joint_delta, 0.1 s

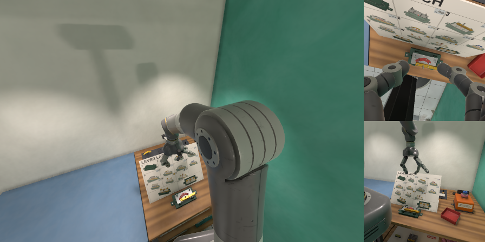R joints -27 10 -13 117 -13 59 60, 501 122 299, 5 1 -100, 47 -88 2, 46, tips 0 -37 176, 30 120 161, 0 33 177, -30 125 157. Torso joints 820. Base. Camera 27 143 908, 82 -13 -56, -15 -99 0

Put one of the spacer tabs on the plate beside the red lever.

R498570512370478589458503t500499501i500505496m500503501r500500500 B500500500
